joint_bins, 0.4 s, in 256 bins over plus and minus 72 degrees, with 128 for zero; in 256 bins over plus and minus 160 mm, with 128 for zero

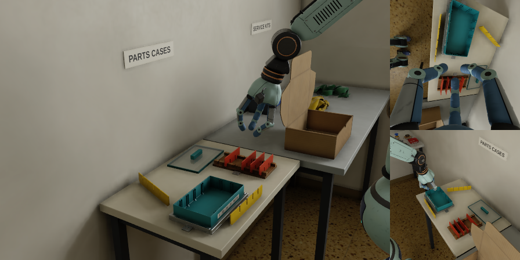R joints -22 -6 129 -6 29 43, 367 146 244, 31 13 -94, 91 -32 26, 28, tips 0 -25 147, 18 11 147, -18 11 147. Torso joints 264. Base. Camera -63 1074 626, 52 -78 -35, -84 -55 -3

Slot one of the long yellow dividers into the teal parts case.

121 142 129 123 118 129 4 128 135 124 117 121 122 139 121 122 128 128 128 128
